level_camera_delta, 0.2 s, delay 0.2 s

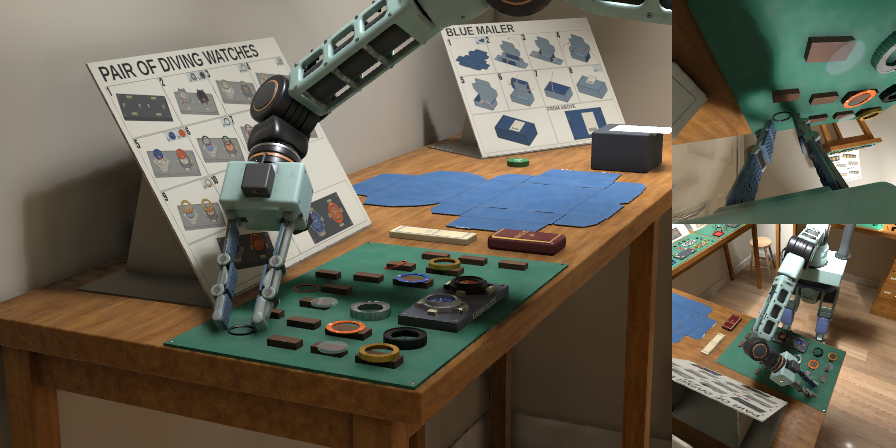R -112 375 1193, -16 71 -69, 97 0 -23, 32. Base. Camera 399, 0 23 97, 100 2 0

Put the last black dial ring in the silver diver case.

R501500501500500500495
